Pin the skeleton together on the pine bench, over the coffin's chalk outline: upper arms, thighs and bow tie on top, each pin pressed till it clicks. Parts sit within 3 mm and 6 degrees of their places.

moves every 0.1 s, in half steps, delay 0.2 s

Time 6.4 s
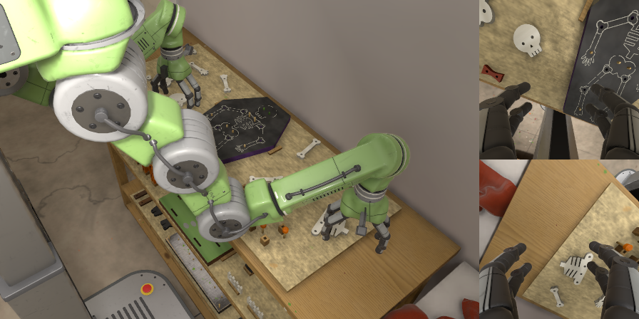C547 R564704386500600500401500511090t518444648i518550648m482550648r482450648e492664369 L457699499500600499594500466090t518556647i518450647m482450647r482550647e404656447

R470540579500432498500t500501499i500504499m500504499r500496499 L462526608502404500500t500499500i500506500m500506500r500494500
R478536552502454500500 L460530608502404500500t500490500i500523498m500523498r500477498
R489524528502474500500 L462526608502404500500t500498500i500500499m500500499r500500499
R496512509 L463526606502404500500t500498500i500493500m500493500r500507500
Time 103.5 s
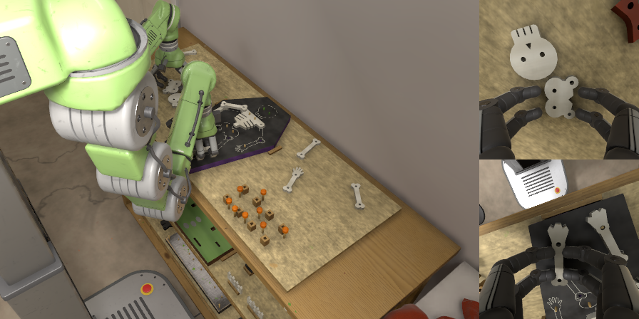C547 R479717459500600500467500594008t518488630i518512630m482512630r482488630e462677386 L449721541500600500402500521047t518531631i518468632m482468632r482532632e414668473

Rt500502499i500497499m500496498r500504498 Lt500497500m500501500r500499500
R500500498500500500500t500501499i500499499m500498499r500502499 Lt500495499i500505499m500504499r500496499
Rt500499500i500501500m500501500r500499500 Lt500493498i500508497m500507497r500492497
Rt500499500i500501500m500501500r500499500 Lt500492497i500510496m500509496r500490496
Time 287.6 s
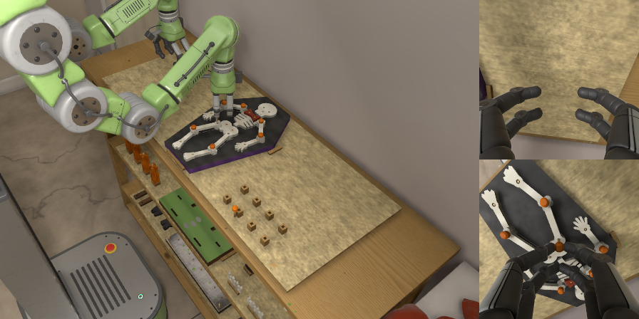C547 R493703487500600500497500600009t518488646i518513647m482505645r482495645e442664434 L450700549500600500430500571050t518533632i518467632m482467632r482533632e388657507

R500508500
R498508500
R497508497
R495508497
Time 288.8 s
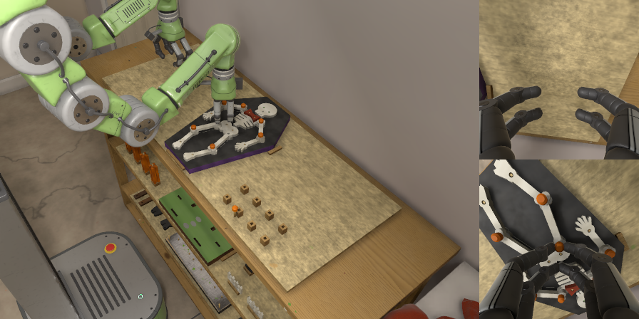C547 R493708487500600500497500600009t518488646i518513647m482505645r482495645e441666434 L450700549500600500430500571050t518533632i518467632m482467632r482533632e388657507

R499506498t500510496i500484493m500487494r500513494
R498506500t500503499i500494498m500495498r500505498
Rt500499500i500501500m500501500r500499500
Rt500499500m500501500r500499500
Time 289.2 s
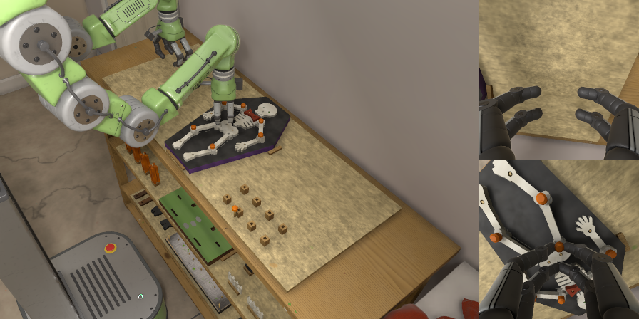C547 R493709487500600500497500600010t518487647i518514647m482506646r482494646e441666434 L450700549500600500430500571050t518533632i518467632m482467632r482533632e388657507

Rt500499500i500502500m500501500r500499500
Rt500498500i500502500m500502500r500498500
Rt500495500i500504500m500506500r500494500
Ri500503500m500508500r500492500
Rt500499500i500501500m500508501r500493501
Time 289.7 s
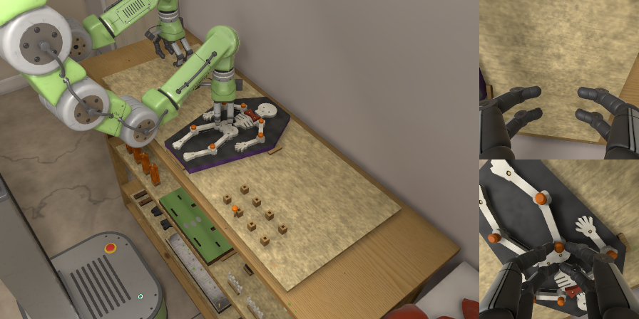C547 R493709487500600500497500600016t518485647i518516647m482508646r482492646e441666434 L450700549500600500430500571050t518533632i518467632m482467632r482533632e388657507

Rr500495501
Rm500503500r500497500
hold
R499496498i500499500r500499500
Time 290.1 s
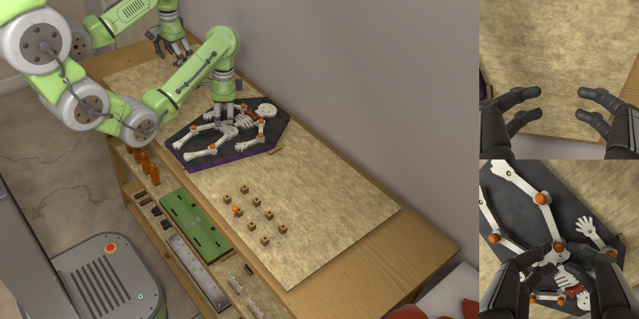C547 R493709487500600500497500600019t518483647i518518647m482517647r482483647e441666434 L450700549500600500430500571050t518533632i518467632m482467632r482533632e388657507

R499480498
R496466499t500503500i500496500m500498500r500502500
R496472499t500505500i500494500m500496500r500505500
Rt500505500i500494500m500496500r500505500
R499498498t500505500i500494500m500496500r500505500
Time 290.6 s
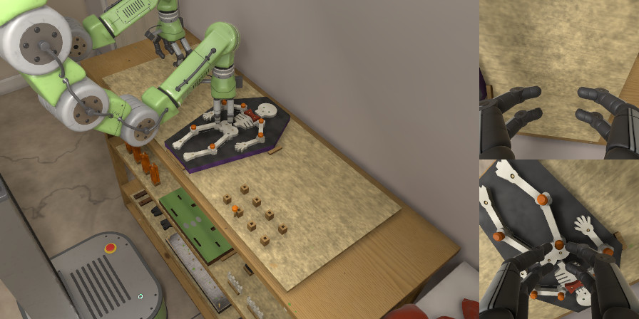C547 R492705487500600500497500600015t518484647i518516647m482517646r482484647e441665434 L450700549500600500430500571050t518533632i518467632m482467632r482533632e388657507

Rt500505500i500494500m500496500r500505500
Rt500505500i500494499m500496500r500505500
Rt500505500i500494499m500495500r500505500
R499502498t500504500m500495500r500505500
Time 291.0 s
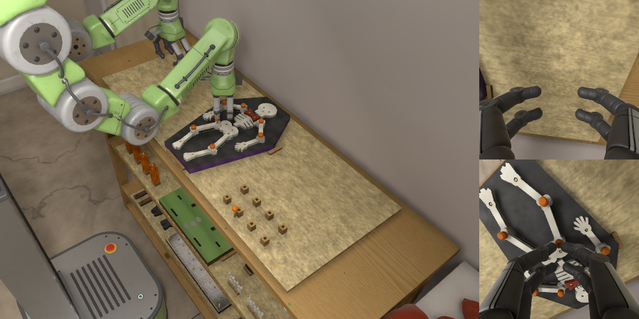C547 R492704487500600500497500600001t518491647i518509647m482512646r482490647e441665434 L450700549500600500430500571050t518533632i518467632m482467632r482533632e388657507

R499506498i500497500m500495500r500504500
R499510498t500503499i500497499m500499499r500502499
R499516498t500506497i500493497m500495497r500506497
R499520496
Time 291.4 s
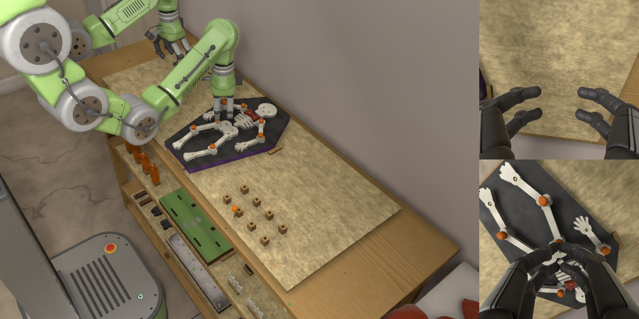C547 R492705487500600500497500600000t518493648i518506647m482508647r482494647e441665434 L450700549500600500430500571050t518533632i518467632m482467632r482533632e388657507

R499520498t500508497i500491497m500492497r500508497
R499518498t500513494i500484492m500485493r500515492
R497518495t500516492i500479489m500480490r500520489
R495518495t500514494i500483492m500484493r500516492
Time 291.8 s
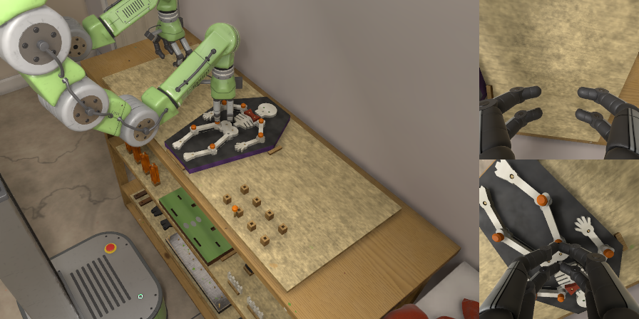C547 R493708488500600500497500600000t518494647i518505646m482507646r482495646e441666434 L450700549500600500430500571050t518533632i518467632m482467632r482533632e388657507

R497520495t500509496i500490496m500491496r500509496
Rt500507497i500491497m500493497r500508497
hold
hold
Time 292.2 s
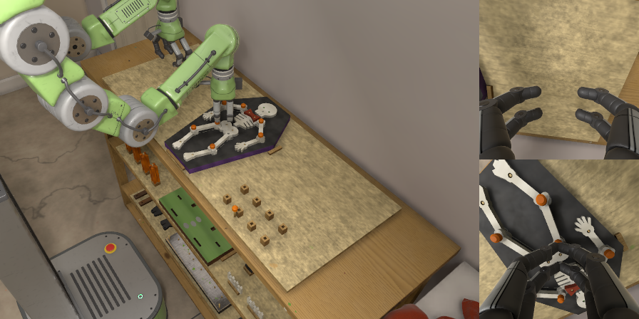C547 R493708487500600501497499600000t518494647i518504645m482506646r482495646e441666434 L450700548501600500430500571050t518533632i518467632m482467632r482533632e388657507

R497508495t500508497
R497496495
R498490493m500491497r500509496
R500484485500496498500t500510496i500489496m500490496r500511495
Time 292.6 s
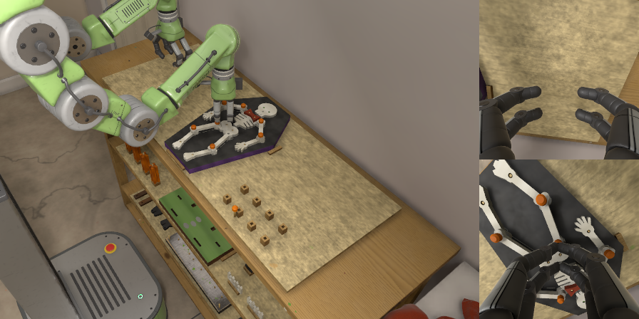C547 R493708487499600500497500600000t518493647i518504646m482507646r482495647e441666434 L450700549500600500430500571050t518533632i518467632m482467632r482533632e388657507

R505478458500488498500t500510495i500487494m500489495r500512494
R506480427500480500500t500510495m500489494
R511488398500472500500t500505497i500493496m500494496r500506496
R518496381500466500500t500494499i500505499m500505499r500494499
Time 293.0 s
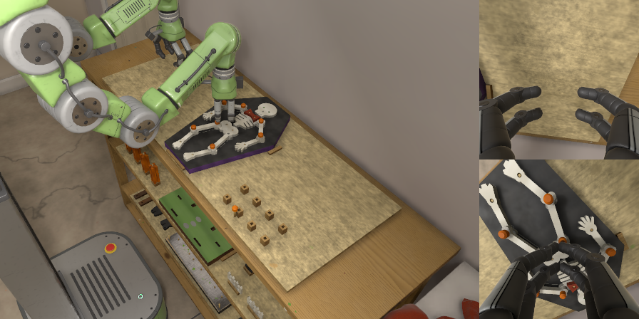C547 R493705482500600500491500600000t518494647i518505647m482506646r482495646e440667429 L450700549500600500430500571050t518533632i518467632m482467632r482533632e388657507

R520502371500462500500t500487500i500513500m500512501r500486501
R520502371498462500500t500488500i500514501m500512501r500487501
R518502371498462500500i500510501
R518500371498460500500r500496500
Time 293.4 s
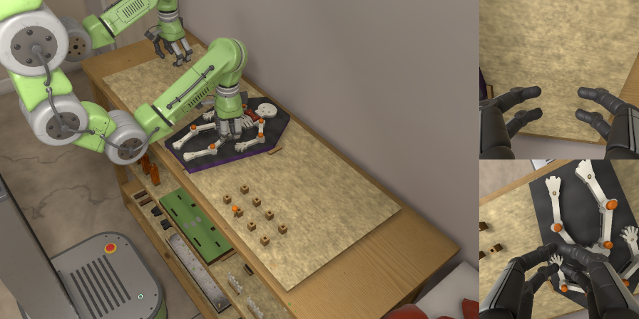C547 R497704457500600501467499594011t518485647i518512646m482514646r482487646e435668417 L450700548500600500430500571050t518533632i518467632m482467632r482533632e388657507

R518502371498460500500
R520502373498462500500
R518504381498466500500
R516508397498470500500
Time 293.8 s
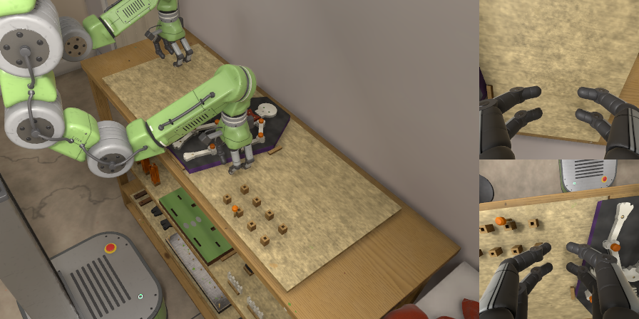C547 R501704431500600501442499582022t518481647i518519647m482519646r482481647e431667409 L450700548500600500430500571050t518533632i518467632m482467632r482533632e388657507

R510512426498478500500
R505514456496486499500
R502510482
hold
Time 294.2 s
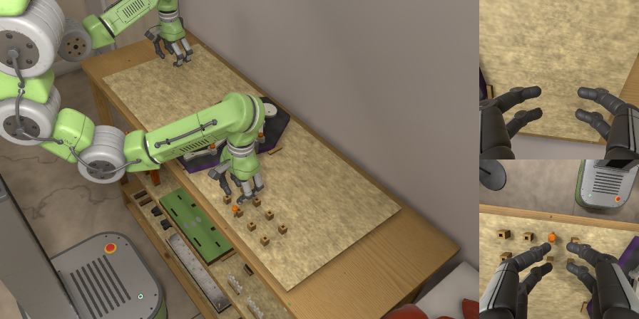C547 R504706412500600501428499569023t518481647i518519647m482519646r482481647e430666406 L450700548500600500430500571050t518533632i518467632m482467632r482533632e388657507

R498500500
Re496472499
hold
hold
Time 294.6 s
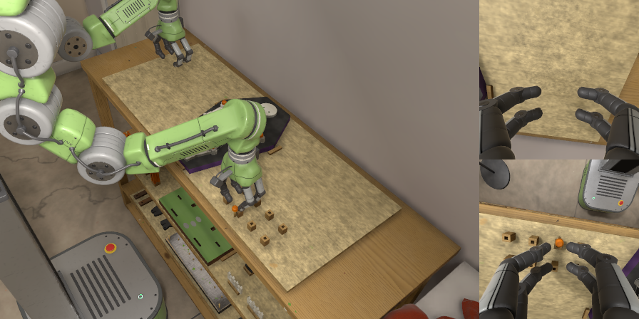C547 R504707411500600500427500568023t518481647i518519647m482519646r482481647e430667406 L450700548500600500430500571050t518533632i518467632m482467632r482533632e388657507

Re498472500
Re498472500
R498498501
hold
R498500501
hold
Re498472500
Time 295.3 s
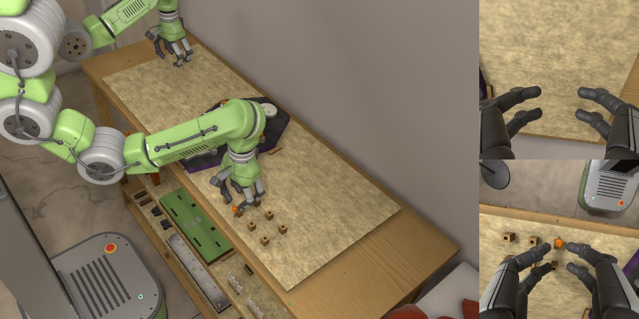C547 R504707411500600500427500568023t518481647i518519647m482519646r482481647e430667406 L450700548500600500430500571050t518533632i518467632m482467632r482533632e388657507

R498498500
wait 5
R498504500
R498512500
R498518500
